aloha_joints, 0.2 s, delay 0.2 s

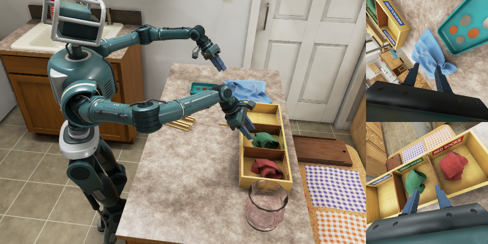R joints 116 48 -118 79 -101 60 67, 649 -374 108, 57 -19 -80, -48 -86 -14, 40. L joints 91 27 -77 68 84 -61 57, 679 89 131, 52 -41 -74, -11 83 -54, 40. Torso joints 473. Base. Camera 187 -1239 900, 17 76 -62, 98 -21 1
[1.593, 0.467, -1.340, 1.186, 1.465, -1.070, 0.992, 0.36, 2.017, 0.841, -2.063, 1.382, -1.764, 1.051, 1.167, 0.37, 0.473, 0.000, 0.000, 0.000]

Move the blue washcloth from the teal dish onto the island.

[1.668, 0.315, -1.473, 0.884, 1.307, -1.174, 0.591, 0.36, 2.013, 0.731, -2.063, 1.394, -1.761, 1.080, 0.769, 0.37, 0.473, 0.000, 0.000, 0.000]
